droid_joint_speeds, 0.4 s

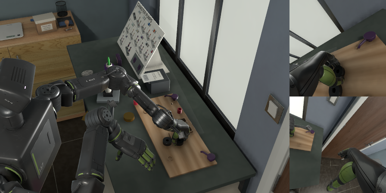R joints 107 19 -76 111 -105 103 -92, 427 -2 281, 0 0 -100, 100 0 0, 96, tips 15 -12 123, 21 106 124, 4 106 125, -13 107 122, -28 104 102. L joints 80 49 -93 89 45 -81 94, 576 340 27, 0 1 -100, -69 -72 -1, 38, tips 15 -20 125, 21 -72 126, 4 -73 126, -12 -73 122, -28 -77 110. Torso joints 417. Base. Camera 565 -705 1183, -11 75 -65, 99 15 0

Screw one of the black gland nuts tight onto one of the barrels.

[0.00, 0.00, 0.00, 0.00, 0.00, 0.00, 0.00, 0.00, 0.000, 0.000, 0.000, 0.000, 0.000, 0.000, 0.000, 0.000, 0.000, 0.000, 0.000, 0.000, 0.000, 0.000, 0.000, 0.00, 0.01, 0.00, 0.01, 0.00, -0.01, -0.01, 0.78, 0.003, -0.023, -0.004, 0.000, 0.009, -0.002, 0.000, 0.003, -0.002, 0.000, 0.011, 0.000, 0.000, 0.023, 0.000, 0.000, 0.000, 0.000, 0.000]
